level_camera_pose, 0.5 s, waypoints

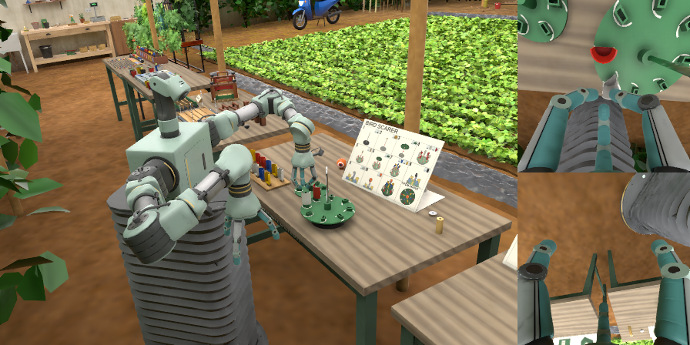R -91 664 998, 1 100 0, 28 0 96, 142, tips 0 -82 147, 71 41 147, -71 41 147. L 109 798 1572, -2 100 1, 87 3 -48, 19, tips 0 18 147, 15 -9 147, -15 -8 147. Base. Camera 942, -4 42 91, 100 9 0
R477666500501600500528500596142t500500500i500500500m500500500 L527699643498600501587503452019t500500500i500500500m500500500 B500500500

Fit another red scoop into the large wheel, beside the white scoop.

L504697690498600500592502461020m499500500
